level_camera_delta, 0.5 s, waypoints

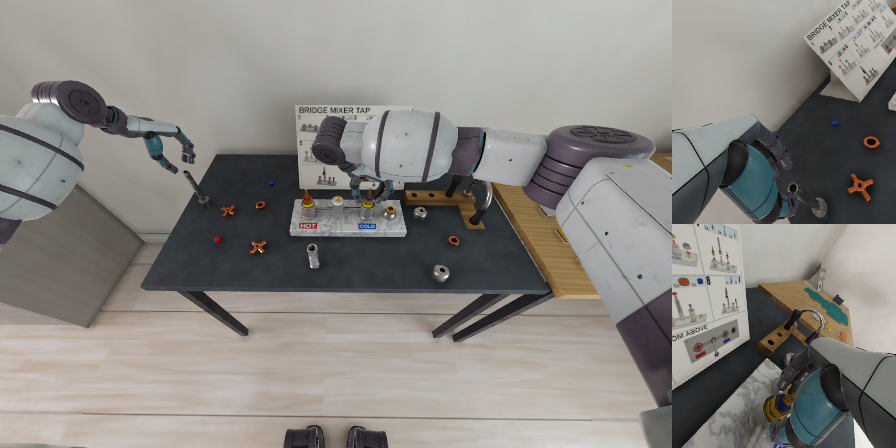R 104 511 514, 1 100 0, 99 -1 16, 41, tips 22 27 153, 33 90 154, 10 89 154. L -491 432 589, 0 100 0, -38 0 -93, 34, tips 21 -31 153, 34 -85 155, 9 -85 154. Base. Head 1 52. Camera 1408, 0 78 62, 100 0 0

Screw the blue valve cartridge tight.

R501504503500450500504t500498500i500501500m500503500 L500500500500500500501t500500500i500501500m500501500 B500500500
